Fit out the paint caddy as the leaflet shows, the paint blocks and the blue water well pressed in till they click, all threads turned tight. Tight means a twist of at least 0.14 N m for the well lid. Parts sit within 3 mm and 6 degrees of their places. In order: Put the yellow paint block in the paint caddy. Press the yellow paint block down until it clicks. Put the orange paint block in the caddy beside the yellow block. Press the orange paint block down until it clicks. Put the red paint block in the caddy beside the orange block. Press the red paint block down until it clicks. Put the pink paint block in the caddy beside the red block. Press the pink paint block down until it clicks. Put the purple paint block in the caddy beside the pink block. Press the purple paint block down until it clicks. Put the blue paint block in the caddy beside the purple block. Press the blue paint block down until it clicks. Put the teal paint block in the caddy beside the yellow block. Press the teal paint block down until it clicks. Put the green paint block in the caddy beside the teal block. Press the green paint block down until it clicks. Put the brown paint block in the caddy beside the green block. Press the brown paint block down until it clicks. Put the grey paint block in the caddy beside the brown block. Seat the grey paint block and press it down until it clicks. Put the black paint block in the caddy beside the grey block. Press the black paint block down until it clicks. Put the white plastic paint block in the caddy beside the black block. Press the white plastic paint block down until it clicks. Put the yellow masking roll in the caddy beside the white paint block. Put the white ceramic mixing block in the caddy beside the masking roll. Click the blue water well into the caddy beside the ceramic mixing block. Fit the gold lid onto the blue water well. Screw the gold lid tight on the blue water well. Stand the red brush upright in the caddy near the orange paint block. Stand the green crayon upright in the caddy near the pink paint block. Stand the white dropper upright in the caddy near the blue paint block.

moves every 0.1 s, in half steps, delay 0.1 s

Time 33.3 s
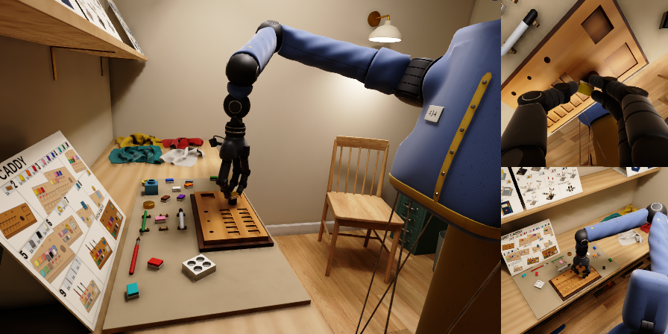C518 R493586459500600505551495586019t500478676i515517676m485523678e518460555

R514498373510542501500i500501501m500495499e445506366
R515500375510542501500i500501501m500494499e454502356
R513504385509538500500t500503499e470474356
R513512401507532501500e486452364
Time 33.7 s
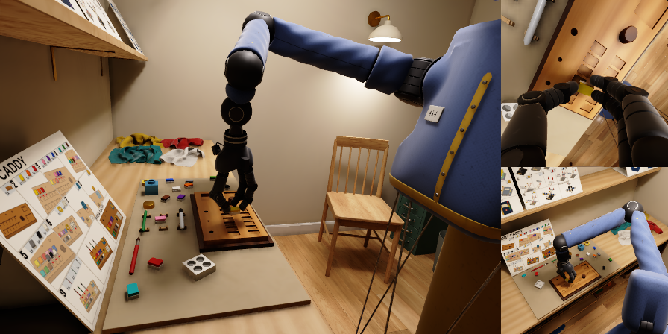C518 R496586432503599512575490566020t500478676i515518677m485523678e507459525

R508520441503520501500i500501500m500495498e495470413
R504524475500508500500t500502500m500496499
R499516498t500501500
R501504502498500501500
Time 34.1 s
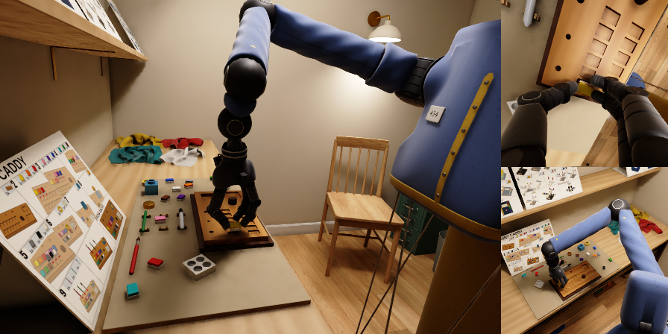C518 R497591421505599514582488555021t500477676i515519677m485523678e504454504

Ri500501500
Rm500497499
R501498497
R501502497
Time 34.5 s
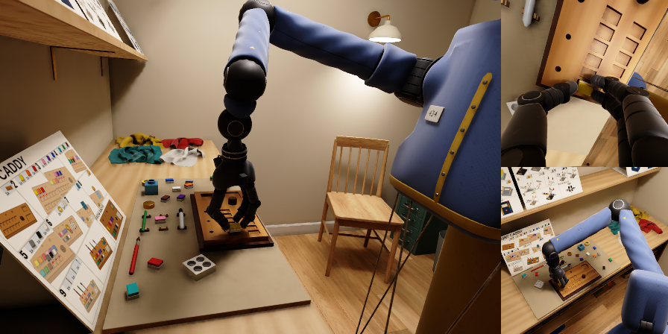C518 R497591422504599514582489556022t500477677i515520677m485523678e504454505

R501506497502500499500m500496499
R501508497
R502508495
R502504495
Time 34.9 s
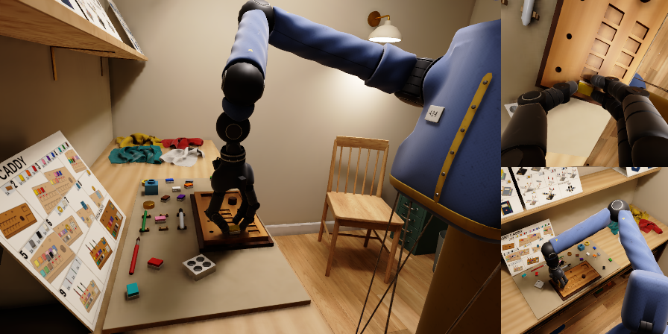C518 R497593421505599515582488555022t500477677i515520677m485523678e504455504

R502500495
hold
Rm500497499
Rt500501500m500499500
